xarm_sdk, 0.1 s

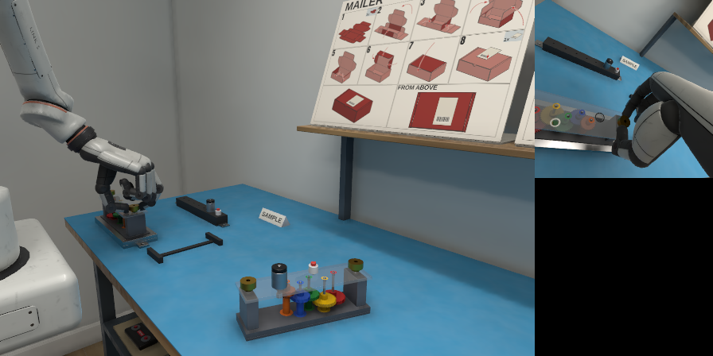R 392 275 75, 6 -2 -100, 94 -35 7, 7, tips 24 45 154, 26 85 156, 9 62 99, -14 58 89, -31 58 80. Base. Camera 93 -605 361, 61 76 -23, 78 -62 -1
arm.set_servo_cartesian([392.4, 275.2, 74.5, 176.2, -0.3, 69.7])
arm.set_gripper_position(43)
arm.move_thumb(24.1, 45.4, 154.4)
arm.move_index(25.6, 84.9, 156.5)
arm.move_middle(9.2, 62.4, 99.3)
arm.move_ring(-13.7, 58.0, 88.7)
arm.move_little(-30.7, 57.6, 80.2)
base.move(0.0, 0.0, 0.0)

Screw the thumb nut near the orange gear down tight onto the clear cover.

arm.set_servo_cartesian([392.5, 275.4, 74.7, 176.2, -0.3, 69.6])
arm.set_gripper_position(90)
arm.move_thumb(23.5, 40.3, 154.3)
arm.move_index(26.1, 90.7, 156.5)
arm.move_middle(9.2, 62.4, 99.0)
arm.move_ring(-13.8, 58.0, 88.2)
arm.move_little(-30.2, 57.7, 79.9)
base.move(0.0, -0.1, 0.0)
